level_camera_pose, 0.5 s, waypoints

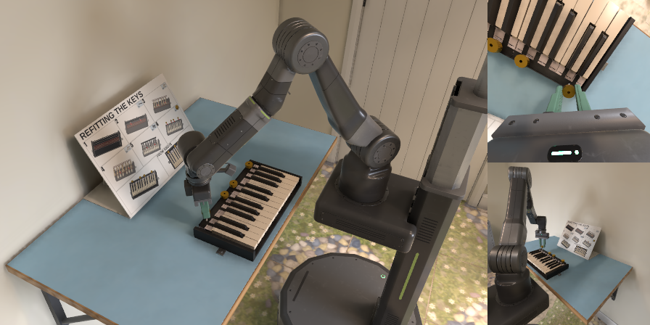R -100 921 919, 9 100 1, 14 0 -99, 24. Base. Camera 1004, 1 63 78, 100 -1 0
R475730480509600501514500401024 B500500500

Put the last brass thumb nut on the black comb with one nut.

R475735480509600501514500401000
